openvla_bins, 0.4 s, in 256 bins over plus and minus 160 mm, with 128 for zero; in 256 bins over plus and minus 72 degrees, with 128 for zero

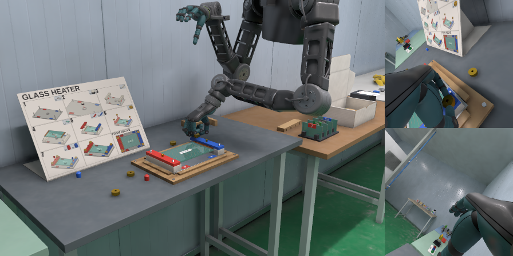R -8 -351 1376, -32 87 -38, -31 -48 -82, 96, tips 15 -12 123, 21 106 124, 4 106 125, -13 107 122. L 16 35 1478, 1 95 31, 90 -14 41, 11, tips 17 -28 107, 18 -65 108, 7 -43 74, -10 -40 66. Base. Camera 546, 0 -95 -31

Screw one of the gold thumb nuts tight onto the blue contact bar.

128 128 128 128 128 128 255 128 128 128 128 128 128 128 128 128 128 128 128 127 128 128 128 153 136 0 130 112 120 131 143 119 128 128 126 128 128 126 128 128 128
